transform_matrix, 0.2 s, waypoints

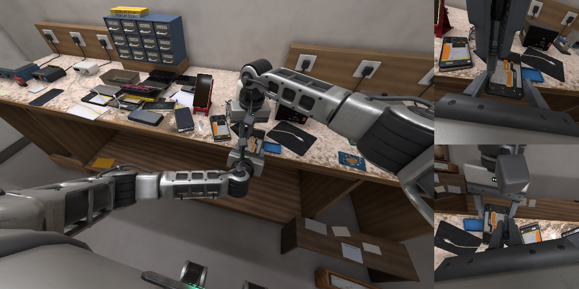R 517 36 115, -1 1 -100, -30 95 1, 11. L 526 6 38, 92 -9 -37, -10 -99 0, 74. Camera 116 21 508, 64 18 -75, 27 -96 0
right matrix: -0.954 -0.299 -0.006 0.517 -0.299 0.954 0.011 0.036 0.002 0.012 -1.000 0.115; gripper: 0.011
left matrix: 0.370 -0.101 0.923 0.526 -0.040 -0.995 -0.093 0.006 0.928 -0.002 -0.372 0.038; gripper: 0.074

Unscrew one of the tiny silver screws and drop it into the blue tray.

right matrix: -0.886 -0.464 -0.005 0.517 -0.464 0.886 0.001 0.035 0.004 0.003 -1.000 0.118; gripper: 0.000
left matrix: 0.367 -0.101 0.925 0.525 -0.042 -0.995 -0.092 0.006 0.929 -0.005 -0.370 0.039; gripper: 0.064
